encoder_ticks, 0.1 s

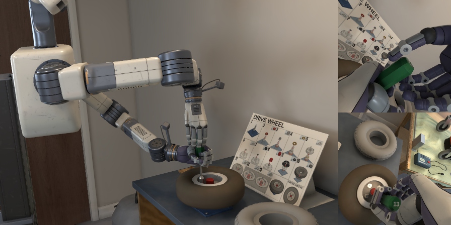R joints 95 17 -107 87 92 -92 168, 543 -58 1107, 5 34 -94, -14 -93 -35, 39, tips 15 20 124, 21 74 126, 4 74 125, -12 74 122, -27 77 109. L joints 43 22 -86 87 118 32 25, 559 -113 1052, 23 -97 -3, -97 -23 5, 10, tips 8 -8 123, 19 -32 83, 6 -33 83, -9 -31 79, -18 -32 71. Torso joints 881. Base. Camera 86 -1429 1562, 24 94 -24, 96 -26 -6
3130,2242,836,3036,3097,1005,3954,39,15,20,124,21,74,126,4,74,125,-12,74,122,-27,77,109,2538,2296,1069,3037,3388,2409,2331,10,8,-8,123,19,-32,83,6,-33,83,-9,-31,79,-18,-32,71,881,0,0,2048

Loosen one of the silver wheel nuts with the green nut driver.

3131,2242,835,3038,3093,1006,3940,35,15,23,124,21,71,126,4,72,125,-12,71,122,-27,76,109,2538,2297,1069,3038,3387,2408,2332,10,9,-8,124,19,-32,83,6,-33,82,-9,-30,78,-18,-33,72,881,0,0,2048
